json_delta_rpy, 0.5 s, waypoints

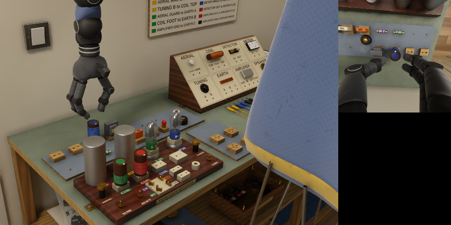R 775 98 141, 0 1 -100, -1 100 1, 41, tips 0 -32 177, 15 31 178, -15 31 178. Base. Camera -166 665 670, 65 -62 -44, -68 -73 4

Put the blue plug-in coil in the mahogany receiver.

{"arm": {"position": {"x": 0.0, "y": -0.4, "z": -45.5}, "rotation": {"roll": -0.3, "pitch": 0.2, "yaw": 0.1}, "thumb": {"thumb_x": 0.0, "thumb_y": 0.4, "thumb_z": 0.1}, "index": {"index_x": 0.0, "index_y": 0.1, "index_z": -0.1}, "middle": {"middle_x": 0.0, "middle_y": -0.1, "middle_z": 0.1}}}
